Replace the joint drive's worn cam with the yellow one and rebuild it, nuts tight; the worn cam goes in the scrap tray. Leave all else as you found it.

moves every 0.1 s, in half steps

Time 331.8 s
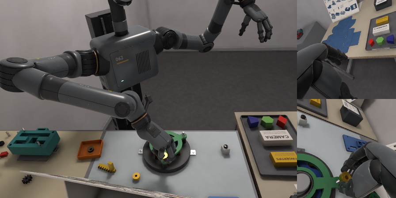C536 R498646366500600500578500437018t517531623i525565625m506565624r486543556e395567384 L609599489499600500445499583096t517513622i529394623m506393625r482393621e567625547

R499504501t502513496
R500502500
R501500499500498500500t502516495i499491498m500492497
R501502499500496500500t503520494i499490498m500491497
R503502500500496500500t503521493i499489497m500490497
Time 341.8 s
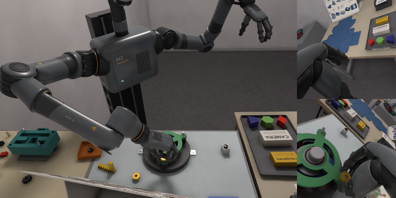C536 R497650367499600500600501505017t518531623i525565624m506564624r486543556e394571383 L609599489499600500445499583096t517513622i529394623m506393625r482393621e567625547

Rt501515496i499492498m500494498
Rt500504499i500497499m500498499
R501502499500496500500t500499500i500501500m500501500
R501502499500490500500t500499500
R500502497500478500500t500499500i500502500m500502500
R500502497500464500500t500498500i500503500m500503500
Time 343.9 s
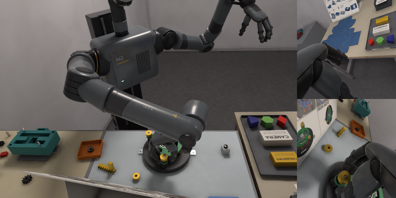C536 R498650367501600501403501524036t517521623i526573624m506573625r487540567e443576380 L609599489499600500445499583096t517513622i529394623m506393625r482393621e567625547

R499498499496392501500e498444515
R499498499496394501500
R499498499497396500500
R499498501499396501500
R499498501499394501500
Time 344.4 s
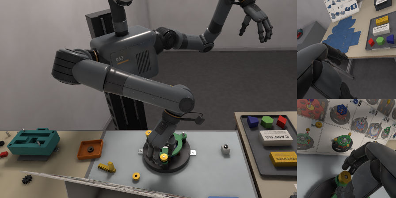C536 R498650367500600500427500431036t517521623i526573624m506573625r487540567e437564382 L609599489499600500445499583096t517513622i529394623m506393625r482393621e567625547

R500498500499396501500
R500500500499396501500
R499500501500396500500
R497498500500396500500
R496498498499396499500
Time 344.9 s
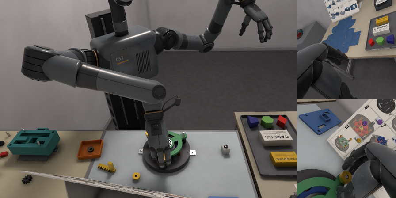C536 R498650367499600500517500401036t517521623i526573624m506573625r487540567e415560382 L609599489499600500445499583096t517513622i529394623m506393625r482393621e567625547

R497500500499398499500
R499500499500410497500
R500500497501422499500
R499500496500436500500
R500498494500462497500e480506505
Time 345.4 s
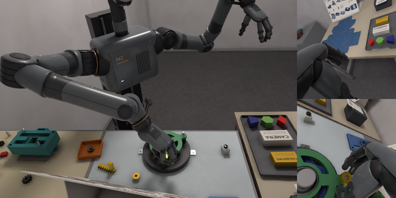C536 R498650367499600499583500444036t517521623i526573624m506573625r487540567e397565384 L609599489499600500445499583096t517513622i529394623m506393625r482393621e567625547

R499500496
hold
hold
hold
hold
R499500499
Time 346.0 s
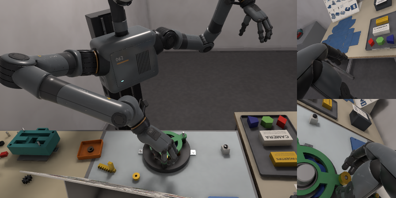C536 R498650367500600500586500448036t517521623i526573624m506573625r487540567e396564384 L609599489499600500445499583096t517513622i529394623m506393625r482393621e567625547

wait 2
Rm500499500
R500498500t500505501i500495501m500495500
R501498499500502500500t500510501i499490501
R503498500500506500500t500509500i499493500m500495500
R501498501500510500500t500505500i499494500m500494500
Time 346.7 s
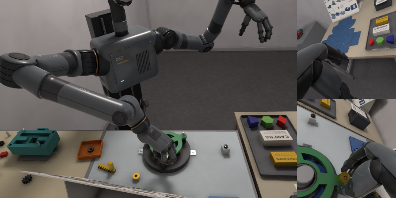C536 R498650367500600500584500446023t517527624i525566625m506568625r487540567e396564384 L609599489499600500445499583096t517513622i529394623m506393625r482393621e567625547

R501498501501520501500t500505499i500495499m500497499
R501498501501534501500t502518495i499489497m500493497r500500498
R501500501501562501500t504528490i499484495m500490495r500500497e532498490
R501500501500588500500t504522492i499488496m500493497
R501500501500600500500t504520493i499487496m500492497r500500497
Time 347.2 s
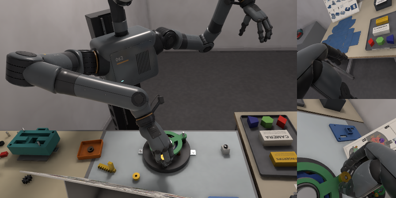C536 R498650367500600501544501410018t516530623i525565625m506564624r487540564e404563383 L609599489499600500445499583096t517513622i529394623m506393625r482393621e567625547

R501500501500604500500t504517495i499488497m500494498r500500497
R501500501501606501500t503516495r500500497
R501500501501608501500t503515496i499489497r500500497
R501502501501608501500t503513497i499490497m500496499e598510500
R501502501501606501500t503512497i499491497r500501497e589510505
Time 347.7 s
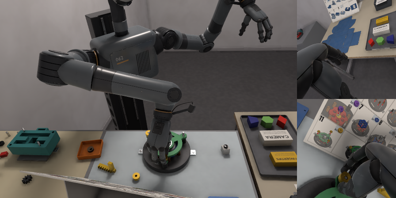C536 R498649366501600500449500414019t516529624i525564625m506564624r487540559e428563381 L609599489499600500445499583096t517513622i529394623m506393625r482393621e567625547

R500500503501606501500t503511497m500497499
R500502503503606500500t503510498i499492498
R501502501503604500500t502509498i499492498m500498500r500501499
R499502501503604500500t502510498i499491498
R499502501503604500500r500501499e523532498
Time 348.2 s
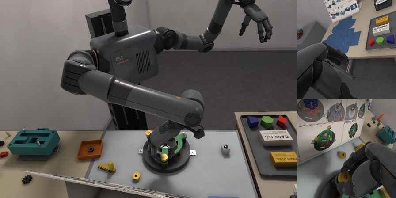C536 R498649366500600500400500495019t517529624i525565625m506564624r487542557e442572381 L609599489499600500445499583096t517513622i529394623m506393625r482393621e567625547

R500502503501606499500t501509498i499492498m500498499r500501499
R501502501501606499500t501508498i499493498m500499500
R500502500503606497500t501507498i499494498m500501500r500500501
R499502501503604497500t500506498
R500502500501604499500r500499502e454516485
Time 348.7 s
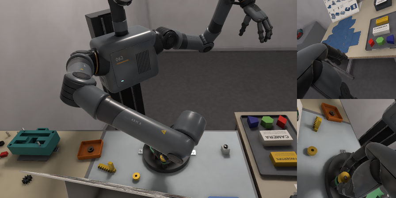C536 R498650366499600500440500580020t517528624i525564625m506565624r486542557e440581378 L609599488499600500445499583096t517513622i529394623m506393625r482393621e567625547

R500502500501606499500t501510498i499493498m500498499
R500500500500606497500t502515496i499491497m500495498
R500500500500606497500t503520494i499488496m500493497
R500500500503606497500i499488497r500501499
R499500499503606497500e405484506
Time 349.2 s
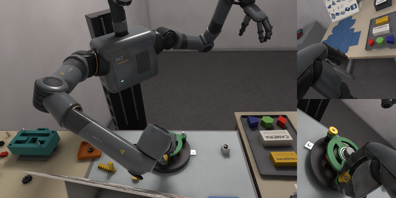C536 R498650367499600500534500594018t517529623i525564625m506563623r487542558e419582375 L609599489499600500445499583096t517513622i529394623m506393625r482393621e567625547

R500500497501606499500m500495498
R500500497500604497500t503518495r500500499
R499500499500604497500t502517495
R500500497500602497500t502516496i499489497m500496499
R500500497500598497500t502514496i499490497m500497499
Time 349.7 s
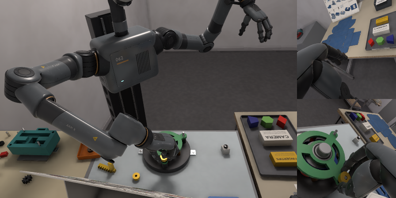C536 R498650367499600500597501525018t517529623i525564625m506563624r486542557e398574380 L609599489499600500445499583096t517513622i529394623m506393625r482393621e567625547

R501498499500566497500t502513497
R501498499500526497500t502512497i499491497m500497499
Rt502511497m500498499
R500498497500500500500t502511497i499492498
hold
Rt501510498i499493498
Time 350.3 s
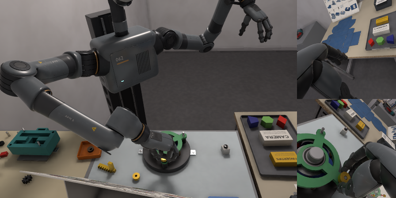C536 R498650367500600500600500504019t517529624i525565625m506564624r486542557e395570383 L609599489499600500445499583096t517513622i529394623m506393625r482393621e567625547

Rt500504499i500497499m500499500
R500498497500498500500t500499500i500500499m500501500
R500498497500496500500t500499500i500501500
R501498499500492500500t500498500i500501500m500502500
R500500500500480500500t500498500i500502500m500503500
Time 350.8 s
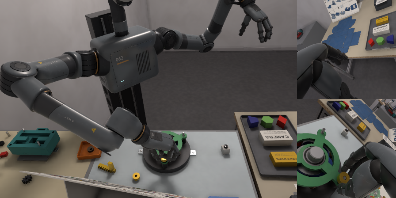C536 R498649367500600500600500509024t517526624i525567625m506566624r486542557e395571383 L609599489499600500445499583096t517513622i529394623m506393625r482393621e567625547

R500500500499468501500t500496500i500504500m500505500
R500502500500442503500t500494500i501507500m500507501r500499505
R500502500500414503500e545532475
R501502499500398500500i500503499m500503500r500499505
R503502500500394500500t500499500r500499505
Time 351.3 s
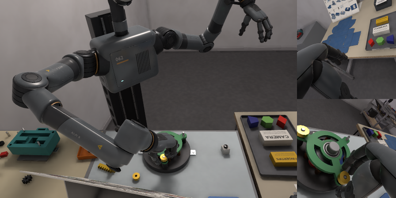C536 R498650366500600500570500572036t517520624i526573625m506573625r487541562e403578378 L609599489499600500445499583096t517513622i529394623m506393625r482393621e567625547

R503502503499394501500r500499505
R503500503499394501500
R500500503497396503500e599506495
R500500503497396503500
R501498501497394503500
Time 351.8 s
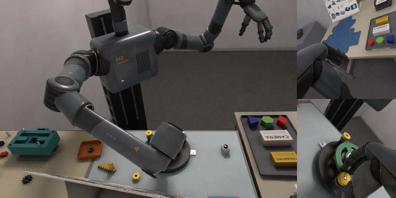C536 R498650367501600501479500598037t517520624i526573624m506573624r487540566e427582375 L609599489499600500445499583096t517513622i529394623m506393625r482393621e567625547

R500500500497394503500
R500500500496394504500
R500500500496392504500
R499498501497392503500e539464518
R499498501496394501500
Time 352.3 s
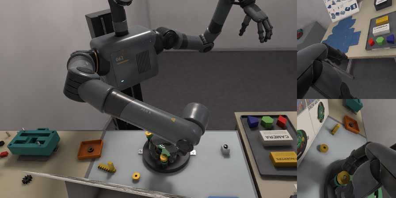C536 R498650367501600501411500545037t517520624i526573624m506573624r487540566e443578379 L609599489499600500445499583096t517513622i529394623m506393625r482393621e567625547

R500498500496394501500
R499500499496394501500
R499498499496396501500
R500498500499396501500
R500498500499394501500
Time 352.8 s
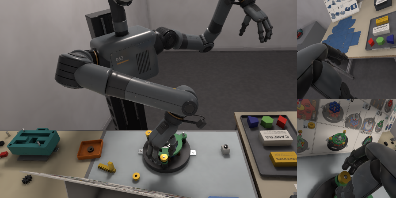C536 R498650367500600500418500442037t517520624i526573624m506573624r487540566e440567382 L609599489499600500445499583096t517513622i529394623m506393625r482393621e567625547

R500498500499396501500e447458505
R500498500499396501500
R499498501500396500500
R497498500499396499500
R497500500499396499500
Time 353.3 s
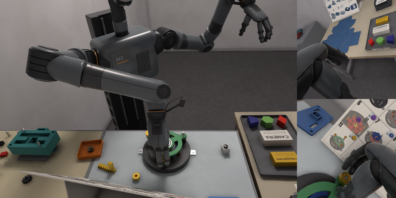C536 R498649367500600500503500400037t517520624i526573624m506573624r487540566e421560382 L609599489499600500445499583096t517513622i529394623m506393625r482393621e567625547

R497500500500396500500e403502508
R499500499500396500500
R499498499499408499500
R497500497499422499500
R499500496501430499500
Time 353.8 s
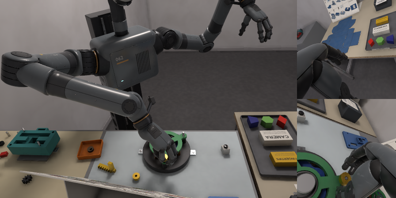C536 R498650367499600499578500438037t517520624i526573624m506573624r487540566e399563384 L609599489499600500445499583096t517513622i529394623m506393625r482393621e567625547

R500500494501456499500
hold
R500500497501498499500
R500500500
hold
Rt500503499i500499500m500498500
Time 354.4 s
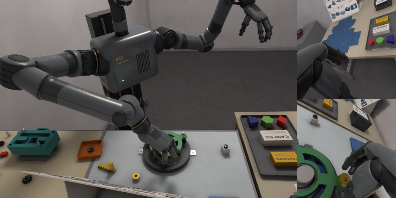C536 R498649367500600500586500449037t517520624i526573624m506573624r487540566e396565384 L609599489499600500445499583096t517513622i529394623m506393625r482393621e567625547

R499502501500502500500t500506499i499493500m500493500
R499502501500504500500t500505500i499490500m500491500
R499500501500506500500i500496500m500496500
R500500500500508500500t500503500i500496500m500496500
R501500501500518500500t500504500i500501500m500500501e514486501
